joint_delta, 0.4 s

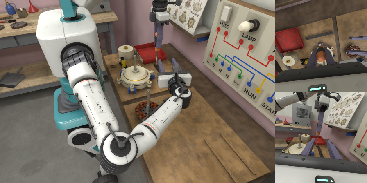R joints 15 76 -27 115 -17 43 -93, 430 -160 208, 28 96 -6, 96 -28 1, 55. L joints 122 6 -103 76 123 -89 60, 449 -19 232, 0 -1 -100, -11 -99 1, 29. Torso joints 361. Base. Camera 68 -761 649, 25 70 -67, 94 -35 -2

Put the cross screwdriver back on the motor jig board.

R666366351515309394657500 L474497493455478492364471 T501 B500500500
